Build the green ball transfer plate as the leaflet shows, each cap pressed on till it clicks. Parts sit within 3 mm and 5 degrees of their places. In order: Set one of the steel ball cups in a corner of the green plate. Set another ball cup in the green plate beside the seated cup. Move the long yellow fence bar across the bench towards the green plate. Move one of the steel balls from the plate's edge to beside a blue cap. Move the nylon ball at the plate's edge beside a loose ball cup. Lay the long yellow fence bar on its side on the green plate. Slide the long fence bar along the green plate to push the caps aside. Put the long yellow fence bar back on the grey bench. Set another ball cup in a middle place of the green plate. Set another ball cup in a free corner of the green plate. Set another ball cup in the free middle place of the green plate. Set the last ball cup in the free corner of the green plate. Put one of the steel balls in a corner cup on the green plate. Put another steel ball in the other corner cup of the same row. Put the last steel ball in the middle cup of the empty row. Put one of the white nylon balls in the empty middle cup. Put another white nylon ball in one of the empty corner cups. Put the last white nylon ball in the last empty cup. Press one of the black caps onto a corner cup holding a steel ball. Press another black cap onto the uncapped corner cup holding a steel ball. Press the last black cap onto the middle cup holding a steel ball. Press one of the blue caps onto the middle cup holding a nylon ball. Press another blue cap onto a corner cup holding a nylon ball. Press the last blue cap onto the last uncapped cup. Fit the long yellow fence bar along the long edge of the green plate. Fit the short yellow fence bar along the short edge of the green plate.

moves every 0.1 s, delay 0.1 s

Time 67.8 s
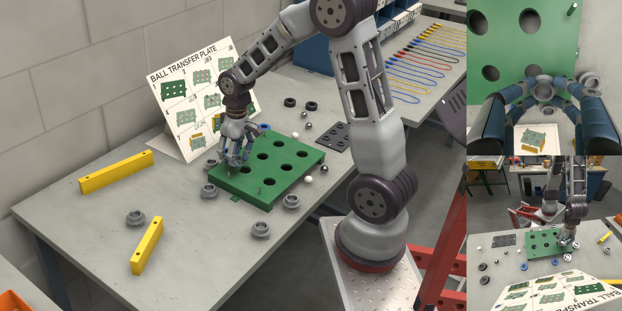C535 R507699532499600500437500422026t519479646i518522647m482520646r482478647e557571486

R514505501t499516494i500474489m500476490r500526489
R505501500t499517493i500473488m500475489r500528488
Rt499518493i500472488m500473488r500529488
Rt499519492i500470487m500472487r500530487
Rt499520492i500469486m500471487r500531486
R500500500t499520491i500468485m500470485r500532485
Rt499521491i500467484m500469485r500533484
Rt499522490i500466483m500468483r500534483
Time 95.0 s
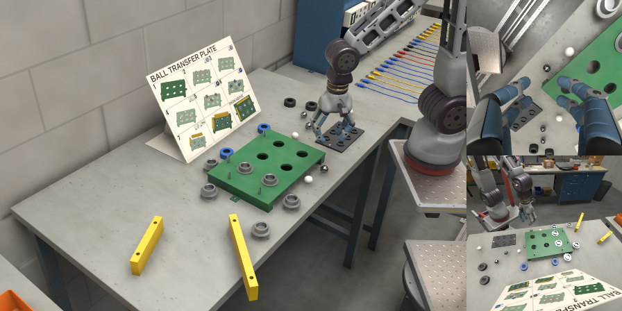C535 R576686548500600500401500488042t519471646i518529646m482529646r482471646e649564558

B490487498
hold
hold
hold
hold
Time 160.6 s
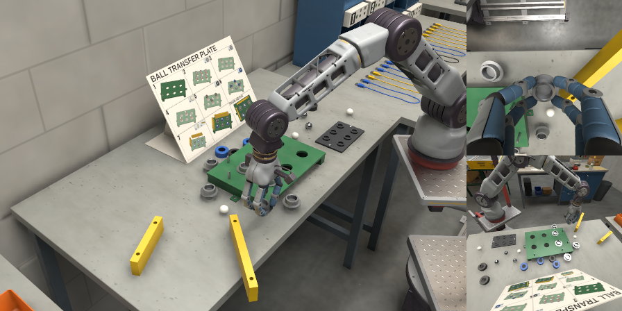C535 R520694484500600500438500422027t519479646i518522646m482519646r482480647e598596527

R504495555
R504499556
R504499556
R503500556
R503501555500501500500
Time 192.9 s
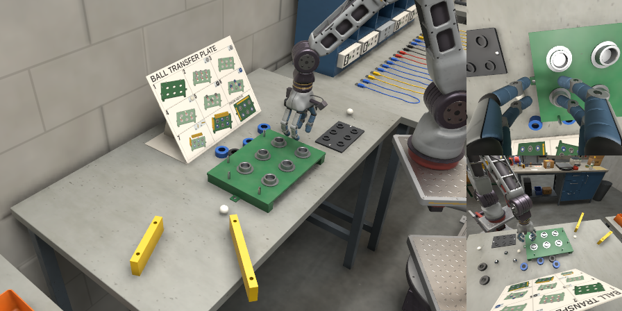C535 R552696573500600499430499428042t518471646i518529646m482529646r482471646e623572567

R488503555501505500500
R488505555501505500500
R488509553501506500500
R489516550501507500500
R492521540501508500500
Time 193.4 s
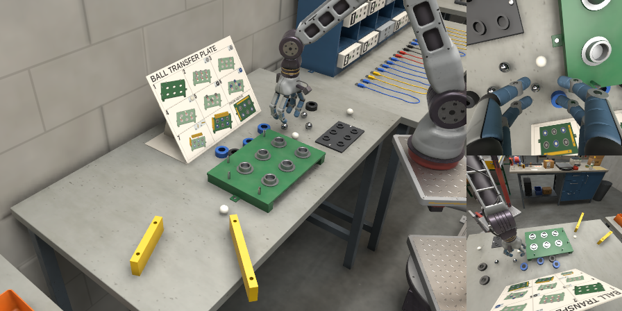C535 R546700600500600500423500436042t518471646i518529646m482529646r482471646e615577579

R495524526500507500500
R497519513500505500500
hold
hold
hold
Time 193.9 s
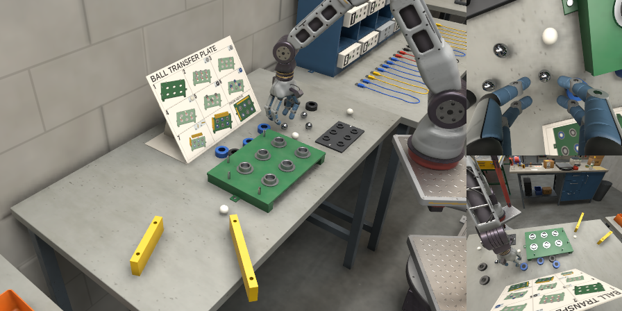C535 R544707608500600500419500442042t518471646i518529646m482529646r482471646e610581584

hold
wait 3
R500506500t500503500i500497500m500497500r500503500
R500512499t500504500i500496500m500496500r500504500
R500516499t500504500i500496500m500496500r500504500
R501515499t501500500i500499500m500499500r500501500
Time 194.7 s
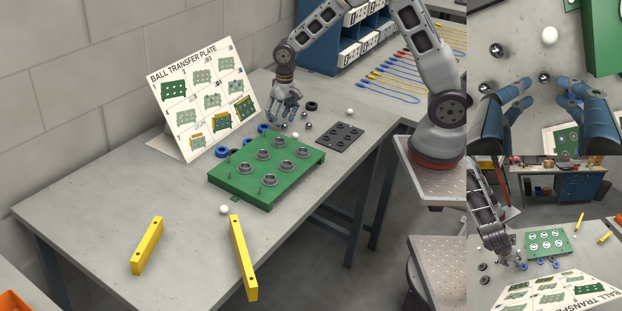C535 R544711607500600500419500442036t518474646i518526646m482526646r482474646e608583584

R500510500t500504499i500494499m500494499r500506499
Rt500501500i500499500m500499500r500501500
Ri500499500m500499500r500502500
Rt500505499i500493498m500493498r500507498
Rt500502501i500498501m500498501r500502501
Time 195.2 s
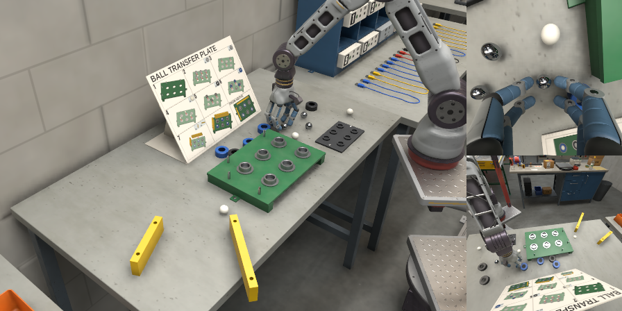C535 R544714607500600500419500442030t518477646i518523646m482523646r482477646e606584585

Rt500504501i500497501m500497501r500503501
Rt500503501i500498501m500498501r500502501
Rt500505500i500496500m500496500r500504500
Rt500501500i500499500m500499500r500501500
Rt500505498i500493498m500494498r500507498
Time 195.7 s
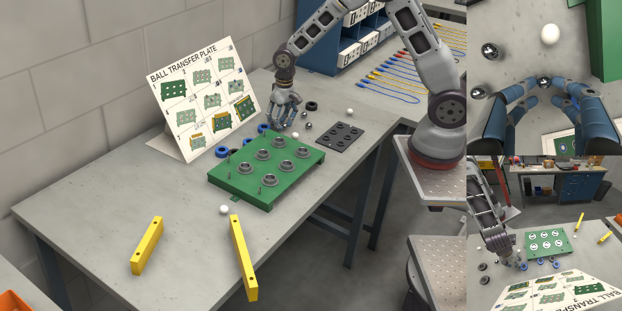C535 R544714607500600500419500442023t518481647i518520647m482518646r482482646e606584585

Rt500509496i500486495m500488495r500512495
Rt500512495i500483493m500485494r500515494
hold
Rt500512496i500482494r500507498
Ri500483494m500496499r500504499
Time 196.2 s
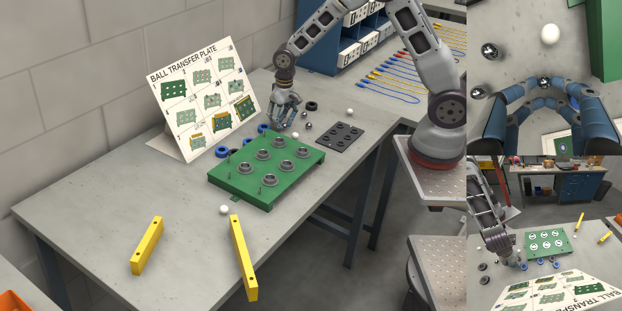C535 R544714607500600500419500442020t518483646i518518646m482507642r482494642e606584585

hold
R500498500
R500489499500499500500
R498478496500498500500
R492468485500496500500
R486465474500494500500
R480469462500494500500
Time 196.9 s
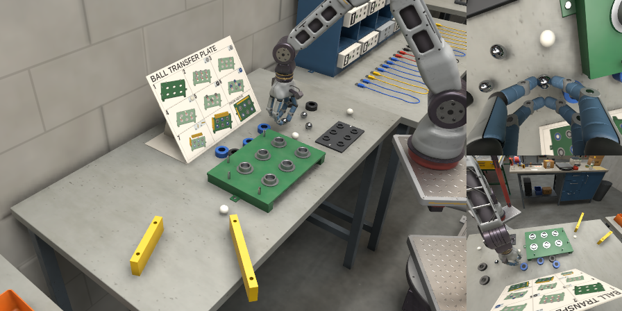C535 R542704603500600500421500438020t518483646i518518646m482507642r482494642e611580580

R477478456500495500500
R474487452500496500500
R474491451500496500500
R474496450500496500500
R474498450499497500500
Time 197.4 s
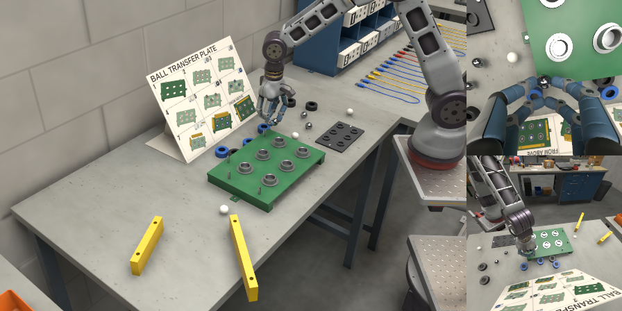C535 R530695580500600501427501432020t518483646i518518646m482507642r482494642e607581569

R474500450499497500500
R474500450
R474502450500497501500
R474503451500497500500
R475504452500496500500
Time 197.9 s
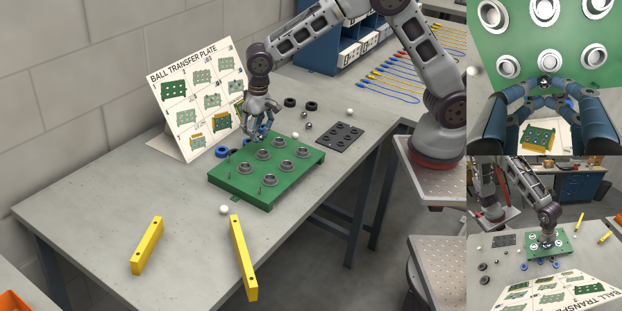C535 R517695555500600501430501428020t518483646i518518646m482507642r482494642e598588558

R476507454499496500500
R481510463499495501500
R487512475499495501500
R494507487
R497503496500499500500
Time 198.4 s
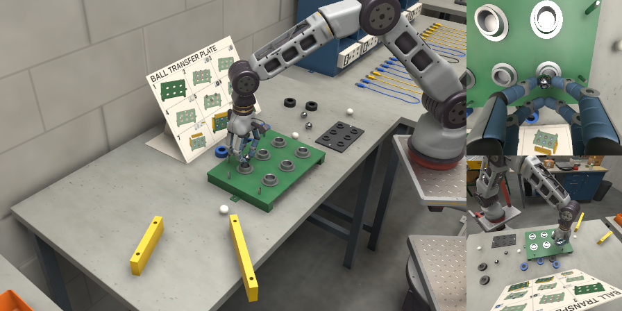C535 R507699536500600500436500423020t518483646i518518646m482507642r482494642e590596550

hold
hold
hold
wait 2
R501501500
R501503500
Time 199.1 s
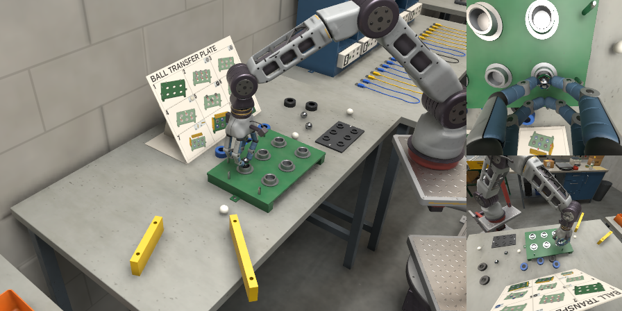C535 R507700536500600500436500423020t518483646i518518646m482507642r482494642e590596550

R501504500
R500504500
hold
hold
hold
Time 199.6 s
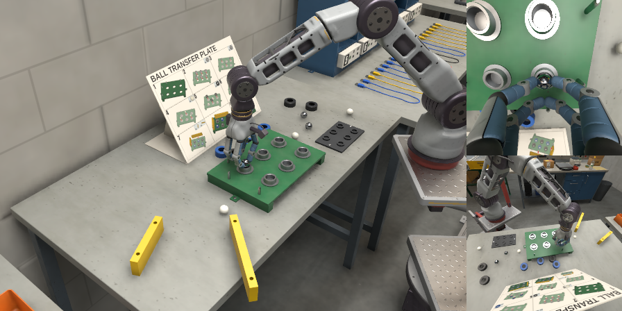C535 R507701536500600500436500423020t518483646i518518646m482507642r482494642e590597550

R500500500t500509497i500487495m500497499r500503499
Rt500503499i500495499m500499500r500501500
Rt500499500i500501500m500501500r500499500
hold
Rt500499500i500501500m500501500r500499500
Rt500498500i500502500m500504501r500496501
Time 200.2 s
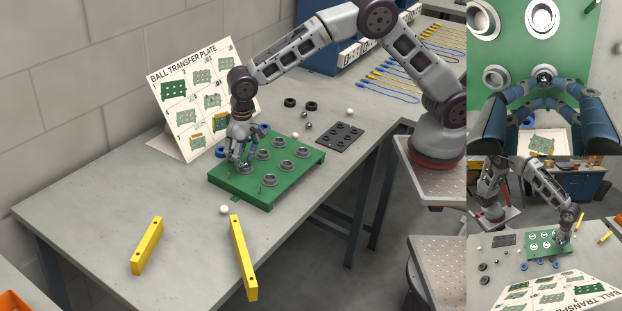C535 R507701536500600500436500423022t518481647i518519646m482508643r482493643e590597550

Rt500494500i500506500m500512502r500488502
Rt500491500i500509500m500516503r500483503
Rt500491500i500509500m500517503r500483503
Rt500495500i500505500r500488502
Rm500507501r500493501
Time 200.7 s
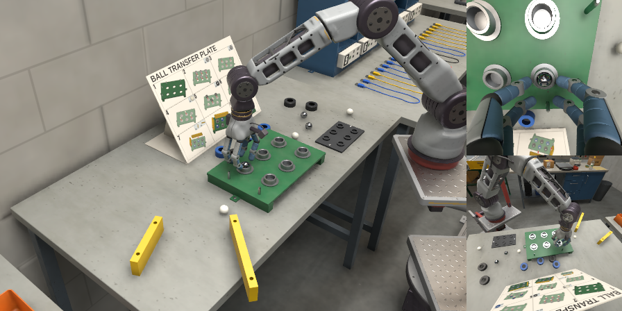C535 R507701536500600500436500423042t518471647i518529647m482526646r482475646e590597550

hold
R500499501
R502491503
R507482508
R517480520
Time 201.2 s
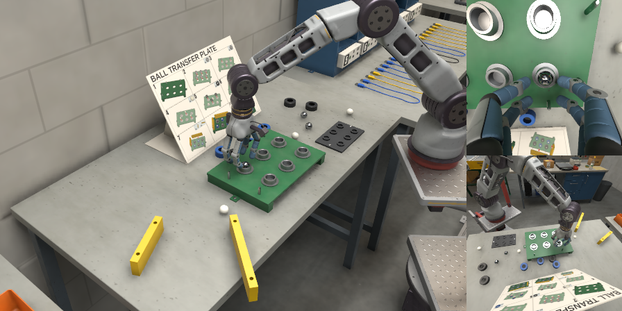C535 R508698537500600500436500423042t518471647i518529647m482528646r482472646e592594551

R526486533
R533492542
R535497543
R536499544
R535499543
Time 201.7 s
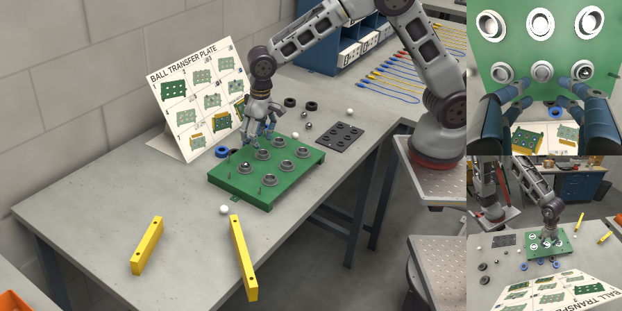C535 R524694557500600500436500423042t518471647i518529647m482529646r482472646e604583560

R535499544
R535500543
R536500544
R535500543
R535502543
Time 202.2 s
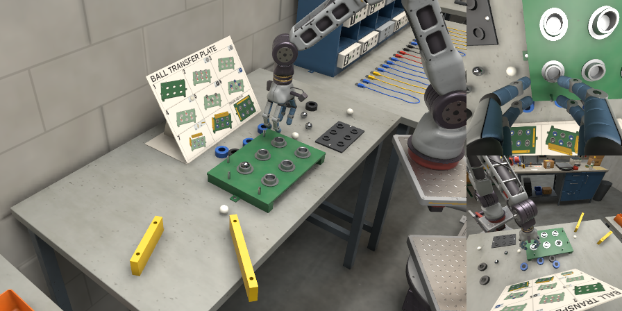C535 R542694579500600500436500423042t518471647i518529647m482529646r482472646e617575569

R535504543
R535506544
R534509543
R532516540
R529522535
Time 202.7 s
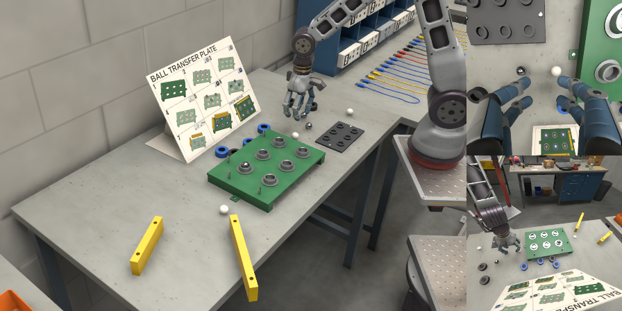C535 R560698601500600500436500423042t518471647i518529647m482529646r482472647e625572578

R521525524
R512524514
R504516505
R501506502500500500500
hold
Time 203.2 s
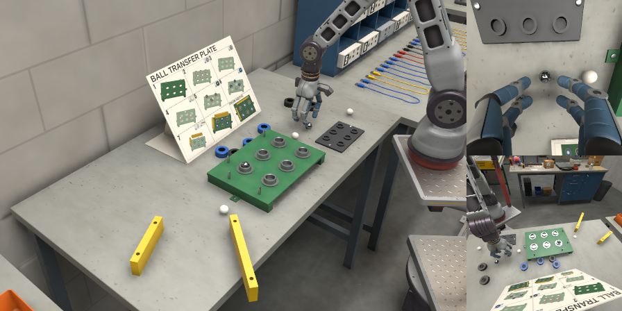C535 R566708608500600500436500423042t518471647i518529647m482529646r482472647e622574583

hold
hold
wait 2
R498505499t500504500i500496500m500497500r500503500
R497511498500499500500t500505500i500495500m500495500r500505500
R498515499i500495500
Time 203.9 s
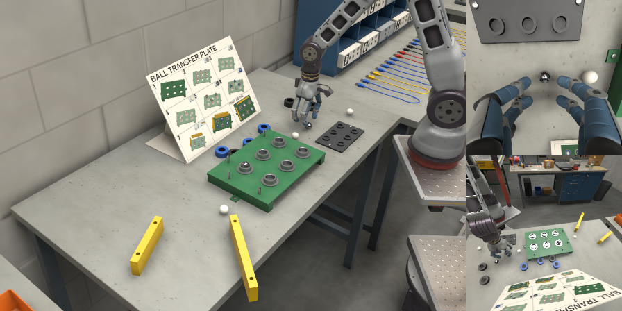C535 R565710608500600500437500422037t518474647i518527647m482527646r482474646e621575583

R500514500t500503499i500495499m500495499r500505499
R500510500t500501500i500499500m500499500r500501500
hold
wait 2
Rt500503500i500497500m500497500r500503500
Rt500505500i500495500m500496500r500505500
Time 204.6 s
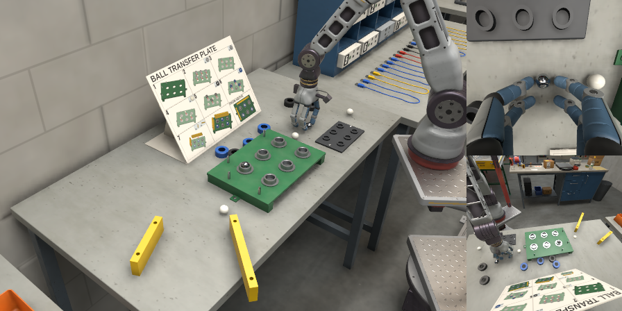C535 R565714607500600500437500422030t518477647i518523647m482523646r482477646e618577584

Rt500505500m500496500
Rt500505500i500495500m500496500r500505500
Rt500501500i500499500m500496500r500504500
Rt500501500i500499500m500499500r500501500
Rt500505498i500492497m500495498r500505498
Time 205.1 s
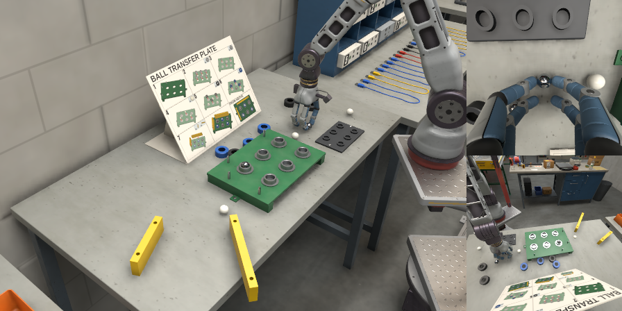C535 R565713607500600500437500422023t518481647i518520647m482518646r482483646e618577584

Rt500510497i500486495m500489496r500511496
Rt500512495i500482493m500486494r500515494
hold
Rt500513495i500482493m500493497
Rm500495499
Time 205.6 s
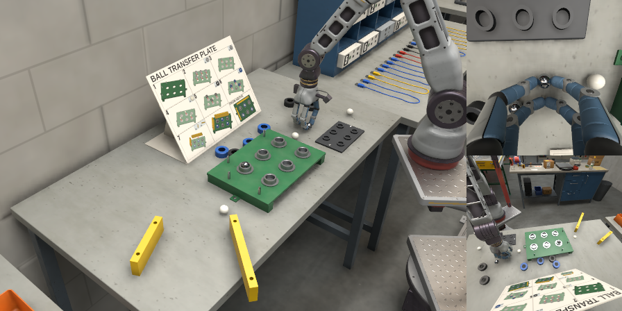C535 R565714607500600500437500422020t518483646i518518646m482507642r482494642e618577584

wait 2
R500494500
R499482499
R494470492
R485463483
R476466472
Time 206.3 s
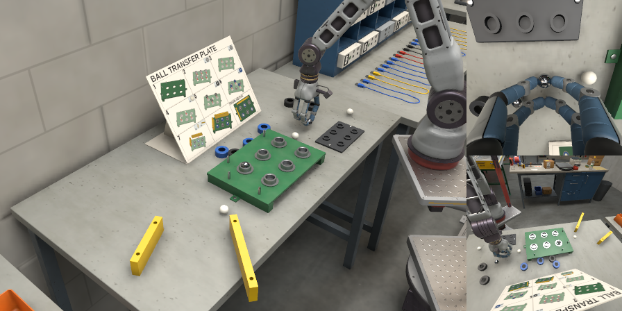C535 R564705605500600500437500422020t518483646i518519646m482507643r482494642e624573580

R470475463
R465487457
R463495455
R463501455
R465504456
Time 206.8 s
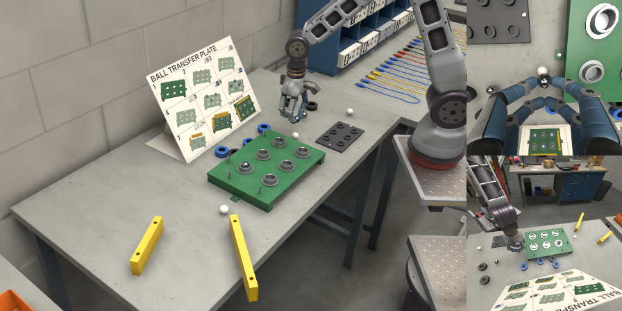C535 R547696585500600500437500422020t518483646i518519646m482507643r482494642e617575571

R470509462
R477513472
R486513484
hold
R499501499
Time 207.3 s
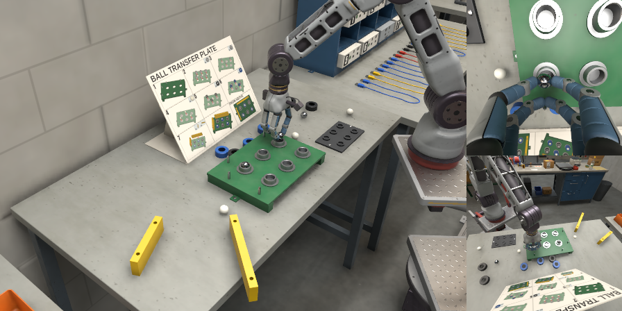C535 R535701571500600500437500422020t518483646i518519646m482507643r482494642e608580566

hold
hold
R500499500500501500500
hold
R500500500
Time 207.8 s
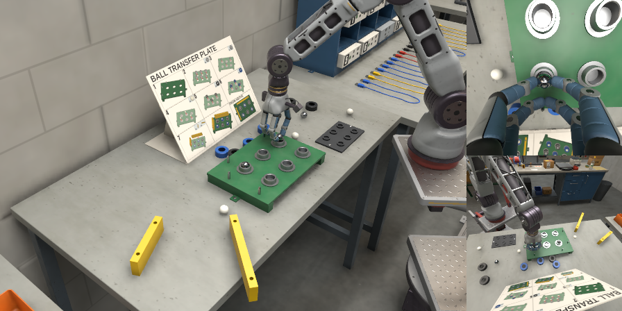C535 R535701571500600500436500423020t518483646i518519646m482507643r482494642e608580566

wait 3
Rt500506498i500491497m500498499r500502499
Rt500501500i500499500m500499500r500501500
Rt500499500i500501500m500501500r500499500
hold
Rt500499500i500501500m500501500r500499500
Rt500496500i500504500m500508502r500492502
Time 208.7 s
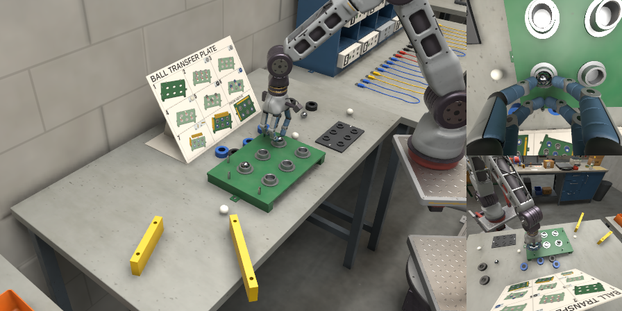C535 R535701571500600500436500423022t518482646i518520646m482508643r482493643e608580566

Rt500493500i500507500m500514503r500486503
Rt500490500i500510500m500518503r500482503
Rm500515502r500485502
Ri500504500r500490501
hold
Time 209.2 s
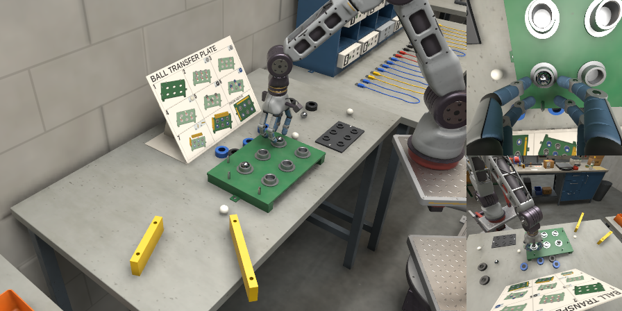C535 R535701571500600500436500423042t518471647i518530647m482527646r482474646e608580566

hold
R501495502
R503486507m500501500
R509483518
R517489534
